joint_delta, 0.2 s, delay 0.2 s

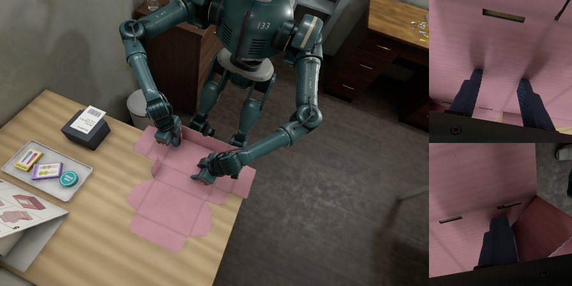R joints 84 25 -99 76 -80 68 -45, 521 -73 829, -5 25 -97, -100 -5 4, 0. L joints 75 23 -87 59 -74 62 -61, 584 60 818, 2 -52 -85, 100 2 1, 44. Torso joints 352. Base. Camera 900 179 1632, -49 -12 -86, -43 90 12

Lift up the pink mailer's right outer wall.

R509659485692401408533500 L491497492498490491500501 T499 B500500500
